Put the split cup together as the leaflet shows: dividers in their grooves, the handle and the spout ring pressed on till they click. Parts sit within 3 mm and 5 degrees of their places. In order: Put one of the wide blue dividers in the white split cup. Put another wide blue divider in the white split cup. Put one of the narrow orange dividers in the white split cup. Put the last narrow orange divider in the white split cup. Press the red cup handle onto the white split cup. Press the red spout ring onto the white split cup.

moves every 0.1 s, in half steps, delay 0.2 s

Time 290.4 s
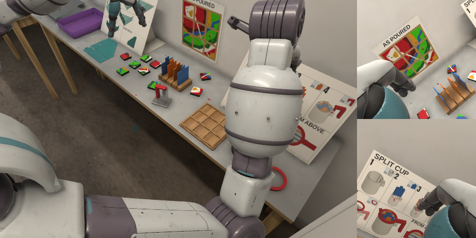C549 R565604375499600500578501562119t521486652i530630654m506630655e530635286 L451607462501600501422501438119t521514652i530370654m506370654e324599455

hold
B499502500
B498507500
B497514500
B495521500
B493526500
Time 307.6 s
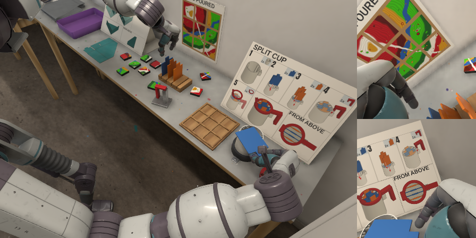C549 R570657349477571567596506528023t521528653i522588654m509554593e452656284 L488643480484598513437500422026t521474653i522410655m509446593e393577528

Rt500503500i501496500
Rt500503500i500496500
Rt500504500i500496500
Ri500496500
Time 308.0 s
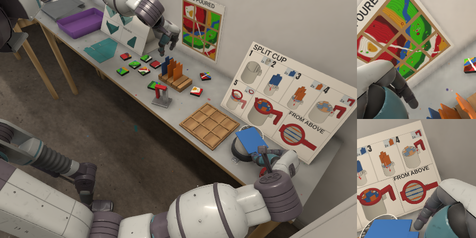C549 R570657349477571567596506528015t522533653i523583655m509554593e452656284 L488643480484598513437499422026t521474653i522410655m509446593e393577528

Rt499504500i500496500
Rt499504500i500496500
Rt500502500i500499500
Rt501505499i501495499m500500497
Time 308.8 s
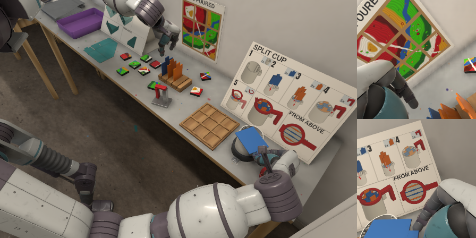C549 R570657348477571567596506528008t521538653i523578655m509554591e452656284 L488643480484598513437499422026t521474653i522410655m509446593e393577528

Rm500500496
Rm500500496
R500496500497500499500
R499480503492500496500m500500496
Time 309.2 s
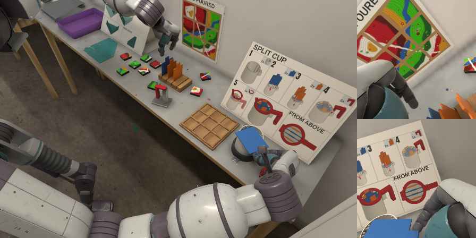C549 R570657348477571567596506528007t521539653i523578655m509554586e452656284 L488643480484598513437499422026t521474653i522410655m509446593e393577528

R499460504483498495500
R498446507473498491500m500500496
R495438510468500488500
R494440513464500488500
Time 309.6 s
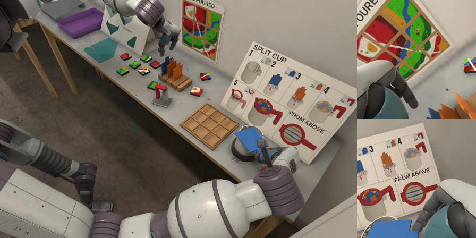C549 R569653349478575562596505528007t521539653i523578655m509554582e454655283 L488643480484598513437499422026t521474653i522410655m509446593e393577528

R495442517464500488500m500502499
R494448519463500486500
R494456519463498486500
R495464523464494488500
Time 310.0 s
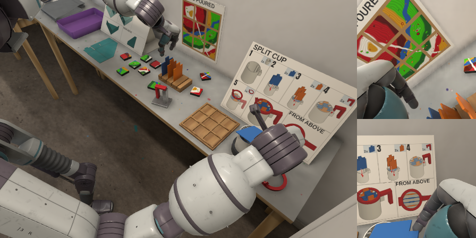C549 R569641350486590541596503527007t521539653i523578655m509555579e461648280 L488643480484598513437500422026t521474653i522410655m509446593e393577528

R500468523466492489500
R503472526468486488500
R504474528470480487500
R504478528474478486500
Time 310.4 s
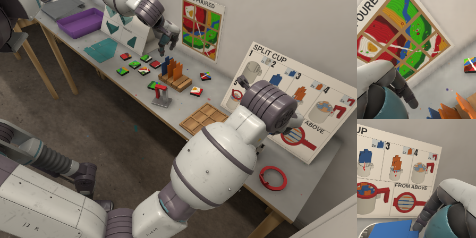C549 R569633354494599515596501529008t521539653i523578655m509556579e469640280 L488643480484598513437500422026t521474653i522410655m509446593e393577528

R501480527476478485500
R499482528476476485500
R498484529477474485500
R495486527479472482500
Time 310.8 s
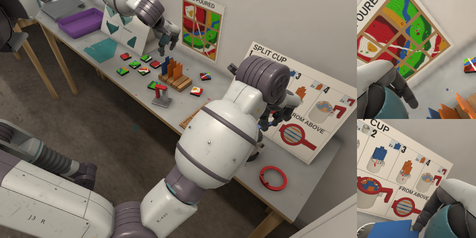C549 R570628359504600494590499543008t521539653i523578655m509556579e475633281 L488643480484598513437500422026t521474653i522410655m509446593e393577528

R492488526479472482500
R490490525481472483500
R489492523483472483500
R488492519485470482500
